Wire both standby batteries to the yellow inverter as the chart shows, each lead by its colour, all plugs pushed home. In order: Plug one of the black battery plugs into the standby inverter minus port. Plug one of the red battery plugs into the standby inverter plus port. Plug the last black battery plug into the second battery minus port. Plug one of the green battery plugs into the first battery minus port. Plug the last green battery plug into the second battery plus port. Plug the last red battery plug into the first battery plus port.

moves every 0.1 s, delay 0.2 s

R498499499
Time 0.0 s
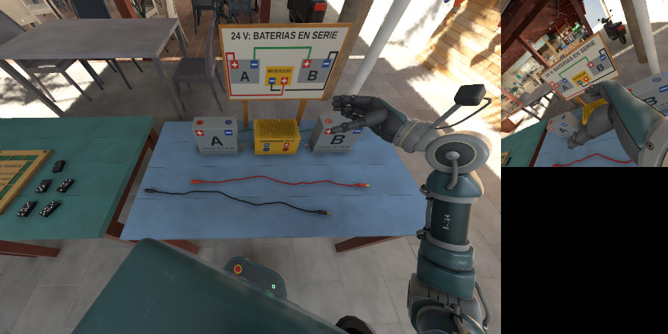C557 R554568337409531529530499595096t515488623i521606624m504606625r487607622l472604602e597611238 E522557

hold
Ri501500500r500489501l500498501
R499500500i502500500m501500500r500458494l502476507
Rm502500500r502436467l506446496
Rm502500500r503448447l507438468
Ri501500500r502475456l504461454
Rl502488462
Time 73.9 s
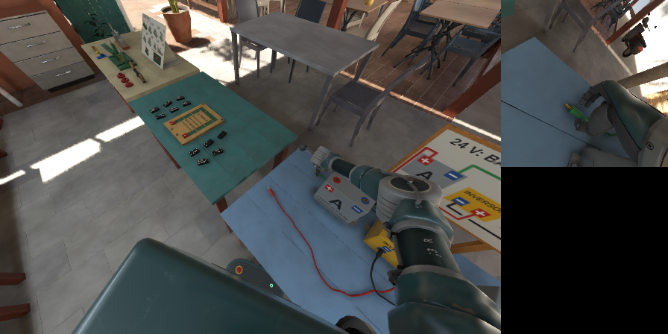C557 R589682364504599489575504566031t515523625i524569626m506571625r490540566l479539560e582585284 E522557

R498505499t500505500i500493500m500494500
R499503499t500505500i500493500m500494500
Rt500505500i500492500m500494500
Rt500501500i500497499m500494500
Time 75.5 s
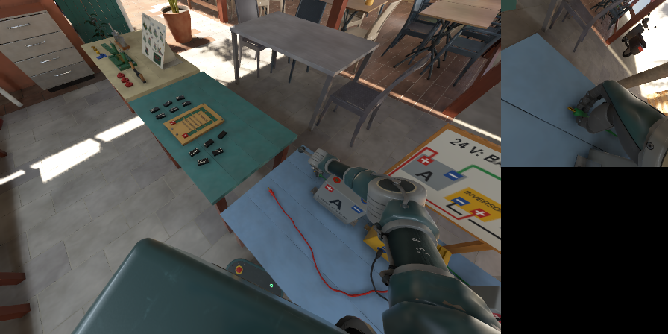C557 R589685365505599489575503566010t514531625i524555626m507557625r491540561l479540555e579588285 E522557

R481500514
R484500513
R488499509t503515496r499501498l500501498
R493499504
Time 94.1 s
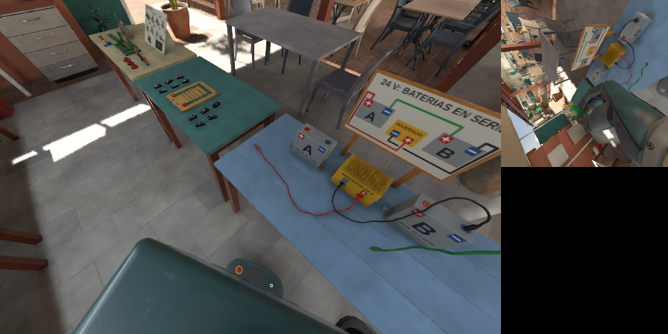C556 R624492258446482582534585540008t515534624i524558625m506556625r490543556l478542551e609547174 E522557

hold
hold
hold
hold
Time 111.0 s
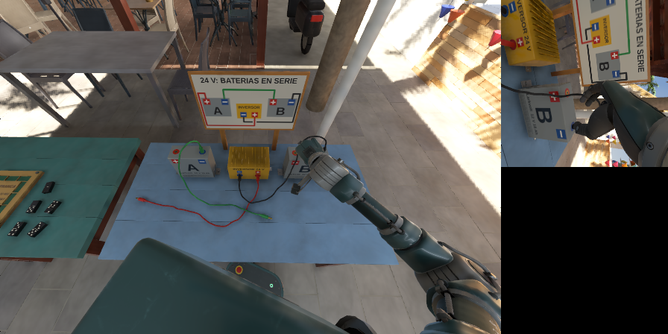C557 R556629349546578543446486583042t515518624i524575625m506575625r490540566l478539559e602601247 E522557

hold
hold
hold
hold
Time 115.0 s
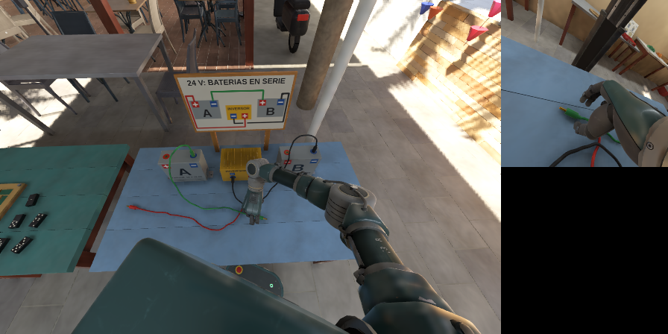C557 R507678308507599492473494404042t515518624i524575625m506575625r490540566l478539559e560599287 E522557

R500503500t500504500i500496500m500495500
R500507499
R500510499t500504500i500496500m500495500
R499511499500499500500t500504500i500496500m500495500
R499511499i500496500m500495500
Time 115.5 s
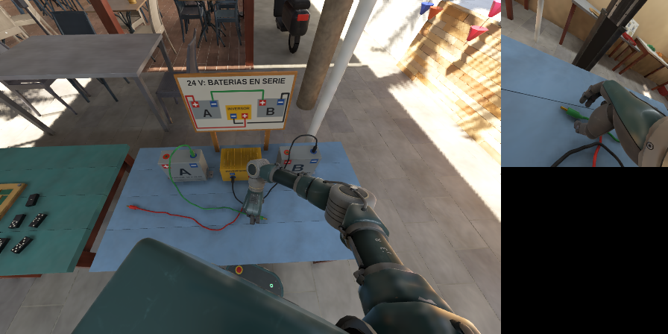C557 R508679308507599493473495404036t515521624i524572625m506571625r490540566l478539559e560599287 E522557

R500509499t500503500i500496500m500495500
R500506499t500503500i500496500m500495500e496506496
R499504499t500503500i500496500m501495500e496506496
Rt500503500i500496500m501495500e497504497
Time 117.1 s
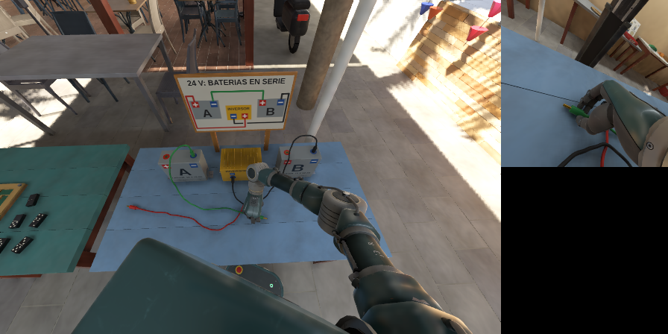C557 R508685308507599493474495404009t515532624i524557625m506554625r490540564l479540557e557603285 E522557

R500501499r500500497l500500498
hold
Rr500501497l500501498
hold
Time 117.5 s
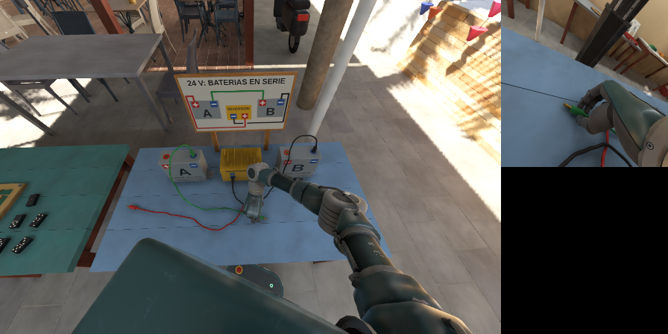C557 R508685308507599493474495404008t515532624i523557625m505554626r490540561l479540555e557603285 E522557

Rr500501497l500501498
R500494500
R499483501501501500500
R499468503502504504500t502520493r499501499l500501499
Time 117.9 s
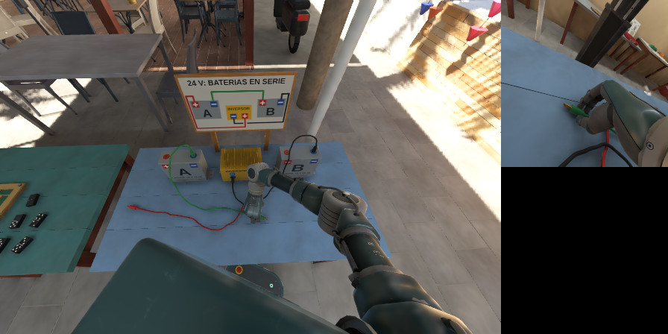C557 R508685308507599493474495404008t515532624i524557625m505554626r490541557l478541552e557604285 E522557

R500454506503509508500
R501448509505514513500
R502449511507517516500e546487486
R503455511509518517500
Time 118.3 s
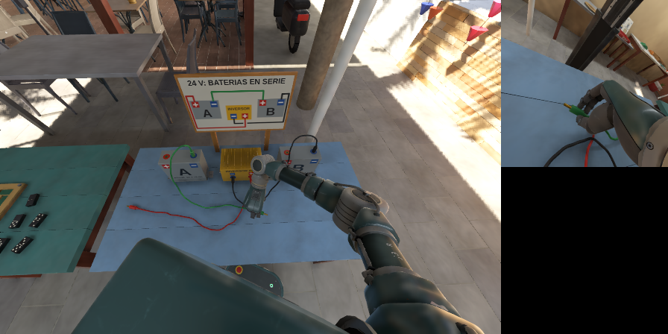C557 R507670310498600496466496406008t515532624i524557625m505554626r490542556l478542551e566600284 E522557

R503461512510519517500
R503466513511519516500
R503469513512519515500
R503472514514519514500
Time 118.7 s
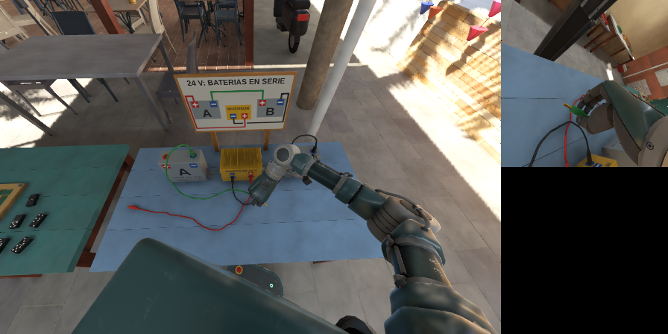C557 R508651316475596513443497418008t515532624i524557625m505554626r490542556l478542551e584596276 E522557

R503474515515520513500
R503476515515520512500
R503477516516519511500e517503472
R503478517517519510500e514503474
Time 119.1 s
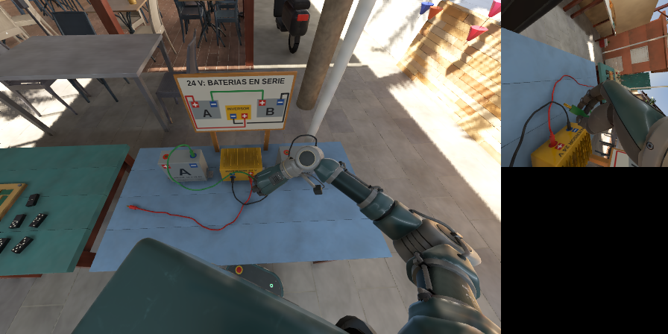C557 R509639323465584541422498437008t515532624i524557625m505554626r490542556l478542551e595597263 E522557

R503479518518519509500e510505475
R503481519519519507500
R504481521519519506500
R504482523519519505500
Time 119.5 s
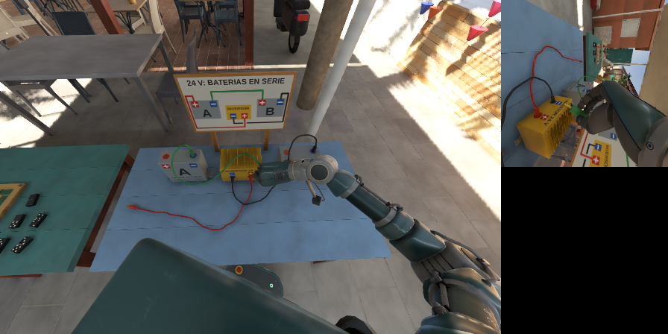C557 R511629332470566569408499461008t515532624i524557625m505554626r490542556l478542551e601599252 E522557

R504483526520519504500
R505484529520519502500
R507485532520519501500
R511489537519519500500
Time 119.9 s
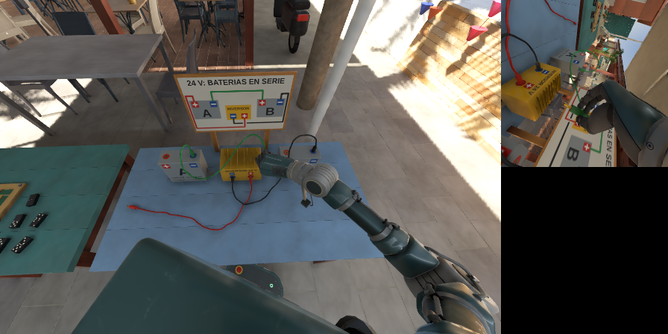C557 R515621344489542590401500488008t515532624i524557625m505554626r490542556l478542551e599605246 E522557

R516493543518519498500
R520499542515516498500
R521506534510511498500
R519511522506506498500
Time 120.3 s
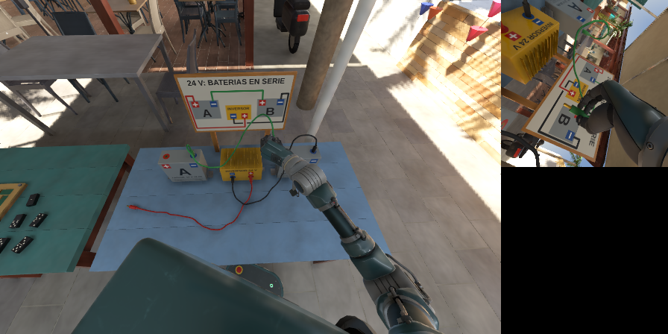C557 R522615361514517598401500515008t515532624i524557625m505554626r490542556l478542551e583620243 E522557

R514511511
R508508504
hold
hold
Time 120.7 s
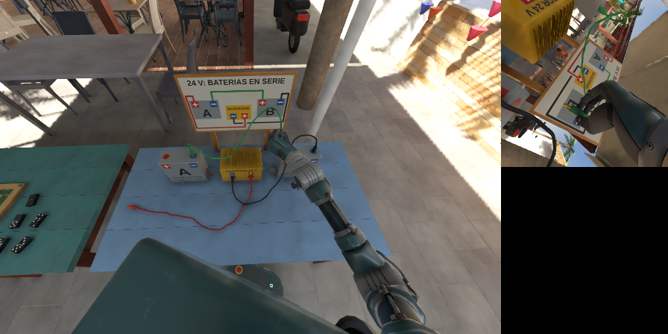C557 R530619369522509597402500522008t515532624i524557625m505554626r490542556l478542551e578622244 E522557

hold
R499500500500501500500
hold
hold
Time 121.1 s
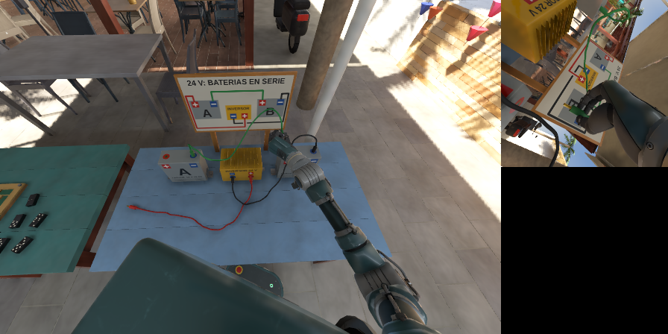C557 R530619369522509597402500522008t515532624i524557625m505554626r490542556l478542551e579622245 E522557

hold
hold
R498500499
R497500499
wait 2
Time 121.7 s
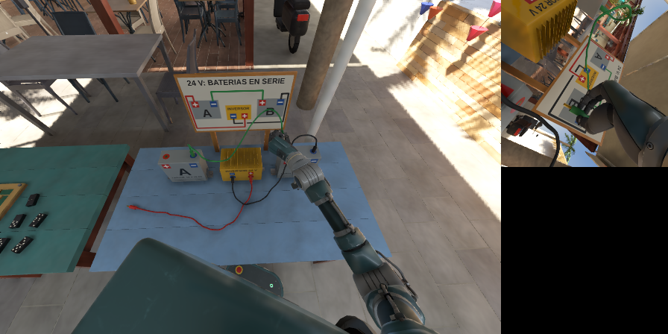C557 R530620369523509597403500523008t515532624i524557625m505554626r490542556l478542551e578623244 E522557

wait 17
R499500499
R499507500
R500516500
R500524500
R501527499500500501500
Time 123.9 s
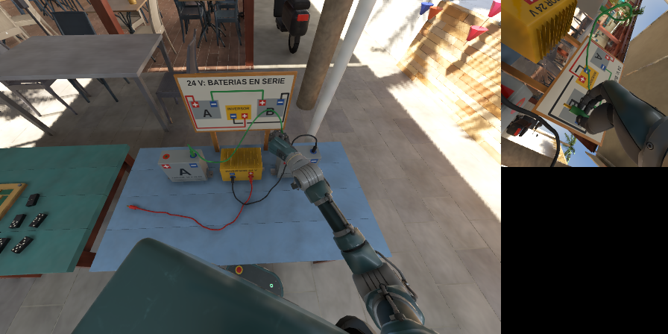C557 R530621369523509597403500523008t515532624i524557625m505554626r490542556l478542551e578623244 E522557

R507523499
R514518498
R518510497
R517504496
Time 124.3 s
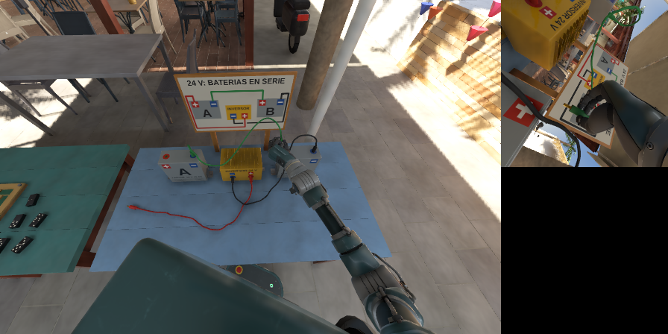C557 R532631369523510597403499523008t515532624i524557625m505554626r490542556l478542551e578623243 E522557

R512500495
R506500495
R502500496
hold
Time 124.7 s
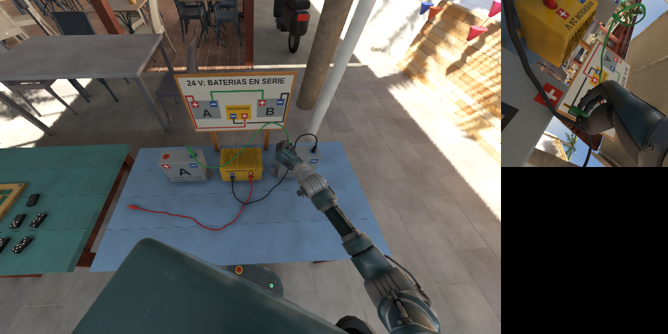C557 R539634368523509597403499523008t515532624i524557625m505554626r490542556l478542551e583620241 E522557

hold
hold
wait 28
R499502500
R499504500
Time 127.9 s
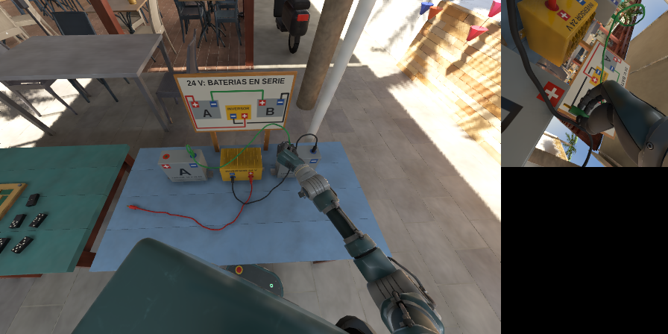C557 R540634367523509597403499523008t515532624i524557625m505554626r490542556l478542551e584620240 E522557

R498505500
R498505499
R499506499
R499505499
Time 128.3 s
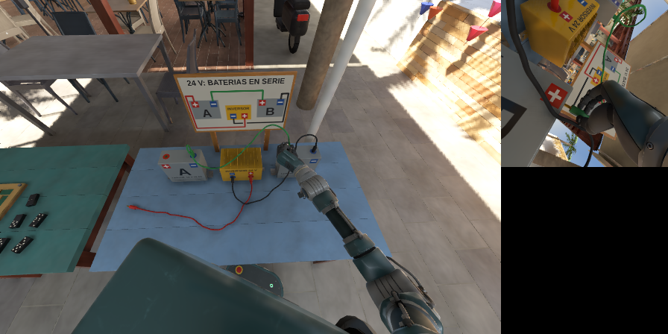C557 R540636368523509597403499523008t515532624i524557625m505554626r490542556l478542551e584620241 E522557

R499503500
hold
hold
hold
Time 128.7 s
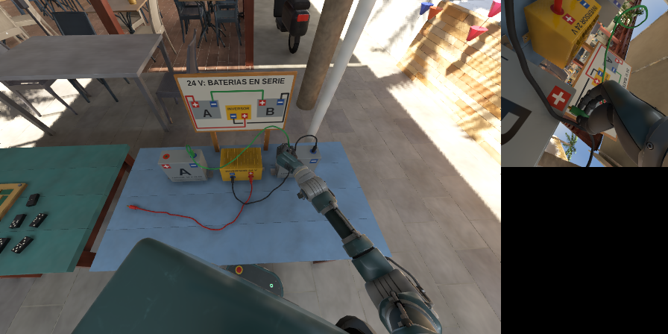C557 R540638368523509597403499523008t514532624i524557625m505554626r490542556l478542551e584621241 E522557

R499504499t503525491i498488495m500487493r500501500
R499507499m500486493
R499511499t504526490
R501513499t504526490i497488495
R502513498
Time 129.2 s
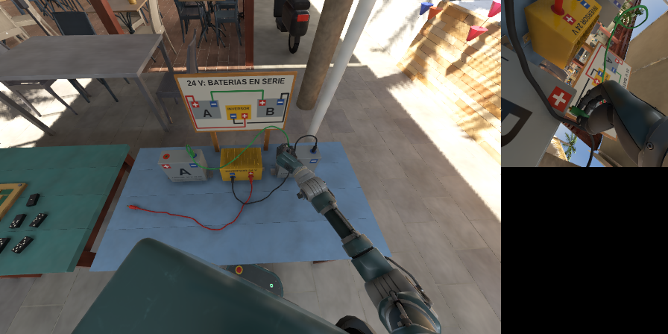C557 R540638368522509597403498523008t514532624i524556625m505554626r490543556l478542551e583621241 E522557

R502515497
R502516498
R502516498
hold
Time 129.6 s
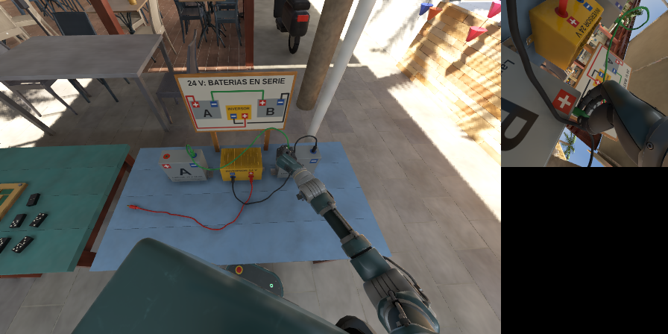C556 R540640368522507597403498522008t512532624i523556625m505554626r490543556l478542551e583621242 E522557

hold
hold
R500507498
R500502498497501499500t505517494i500495497m501493495r500499502l501499501
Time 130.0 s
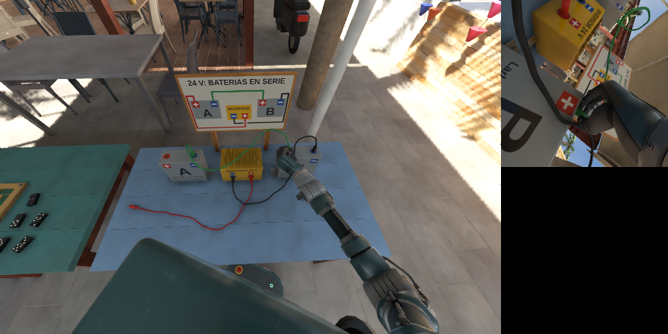C556 R540642368522507597403498522008t512532624i523556625m505554626r490543556l478542551e583621242 E522557

R500502498t503500499i501508500m501509499r500497504l501499503
R499502497t502488500i501517500m501520499r500498508l501497506
R497500491t502485501i501518501m501521500r500499507l501498507
R495494483499500500500t502484501i500513501m500515500
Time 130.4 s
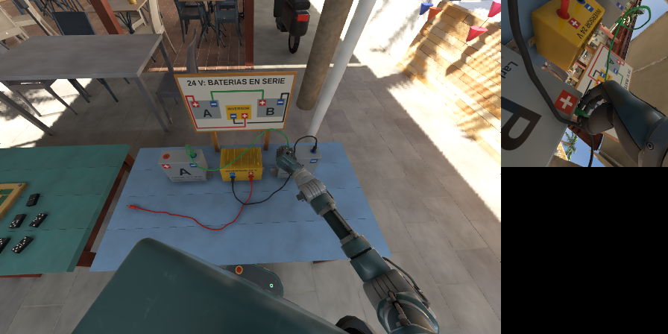C557 R540641368523509597403499523010t513532624i523559625m506556625r490541558l478541552e583621241 E522557

R493488469497499501500t501492500i500505500m500505500r500500502l500500502
R493484456494498502500t500498500r500500501l500500501
R494481448487497505500t499501500i500499500m500499500r500500501e519491462
R496481446480496508500m500499500
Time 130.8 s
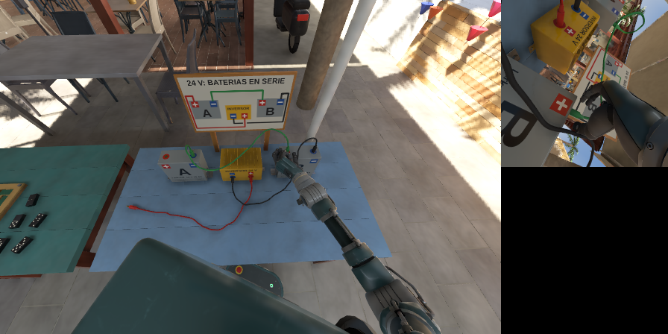C557 R539640360522512597403499523044t516517624i524576626m506577625r490540565l479539559e583622233 E522557

R498482452476495509500
R502485461474495510500t500501500
R505488469473495510500
R506490473473496510500e531465506
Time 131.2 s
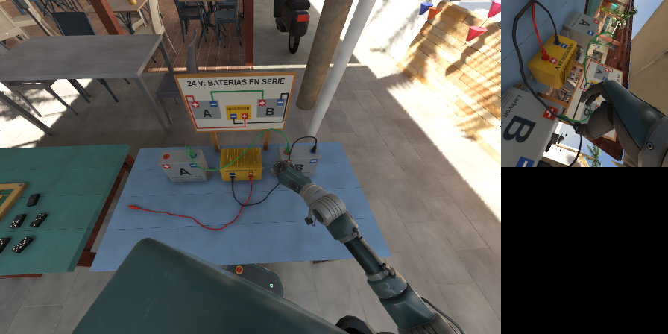C556 R537633339515538591402495518043t515518624i524575626m506576625r490540566l479539560e594616221 E522557

R507492477477497508500
R507494481482498507500
R507495484488499505500
R506497487493499503500
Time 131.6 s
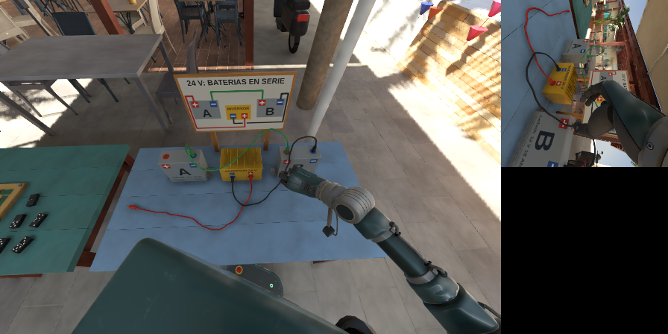C557 R539630325502570572402487516042t515518624i524575626m506576625r490540566l479539560e607602222 E522557

R504499493496499501500
hold
R499500500
hold
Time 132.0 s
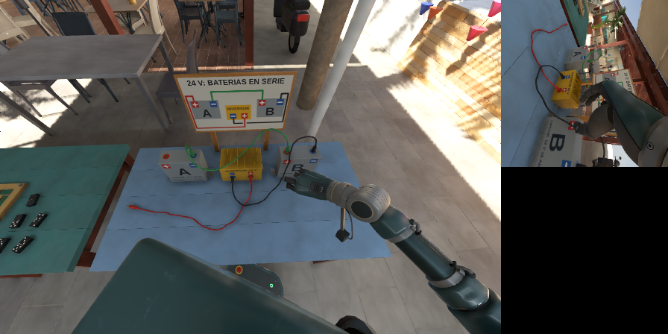C557 R542629320497578562403484516042t515518624i524575626m506576625r490540566l479539560e611596220 E522557

hold
B497504503
B493511508
B487520514
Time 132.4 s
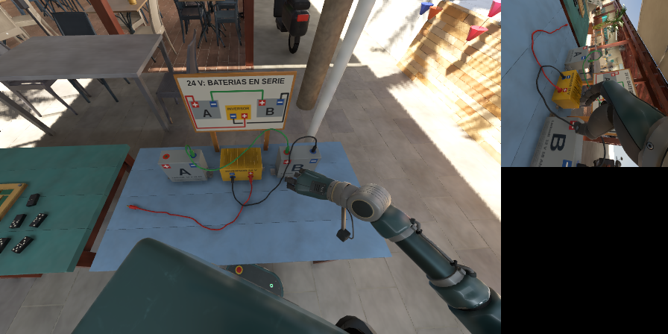C557 R542629320497578562402484516042t515518624i524575626m506576625r490540566l479539560e611596220 E522557

B482528518
B477536523
B473542528
B469547532
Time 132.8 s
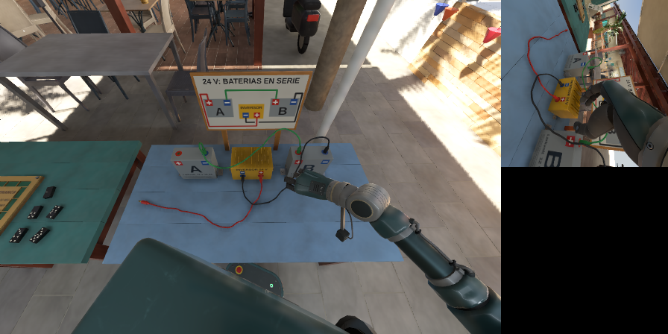C557 R541629320497578562403484516042t515518624i524575626m506575625r490540566l479539560e612596220 E522557

B466551535
B463554537
B461556538
B461558539
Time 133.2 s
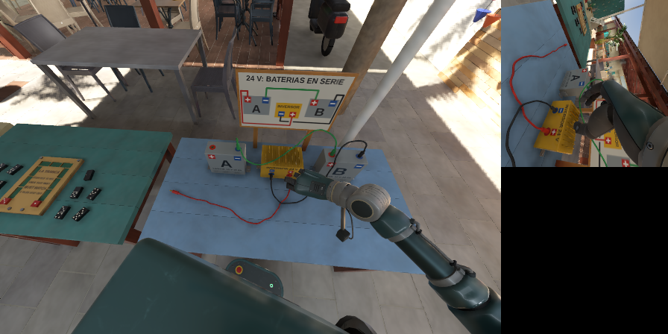C557 R542629320497578562402484516042t515518624i524575626m506575625r490540566l479539560e614596219 E522557

B461558540
B461557540
B463555538
R499499499 B465552535
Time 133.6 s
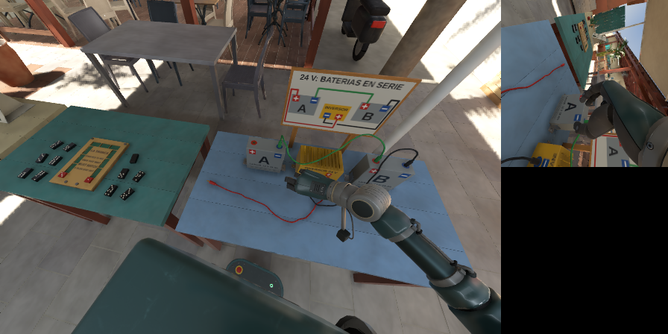C557 R542629320498578562402484516042t515518624i524575626m506575625r490540566l479539560e615596219 E522557

B468548532
B472543529
B477536525
B481529520
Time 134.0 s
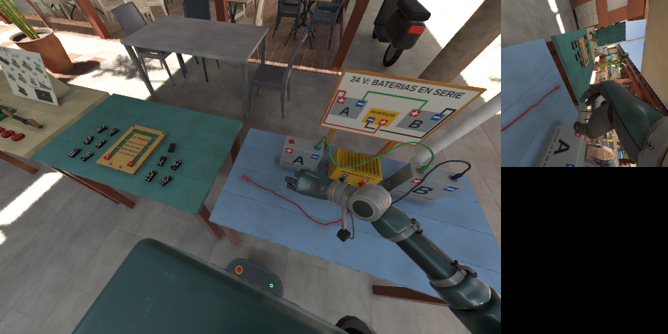C557 R543629320498578562402484516042t515518624i524575626m506575625r490540566l479539560e614596219 E522557

B486522515
B491514509
B496506504
hold
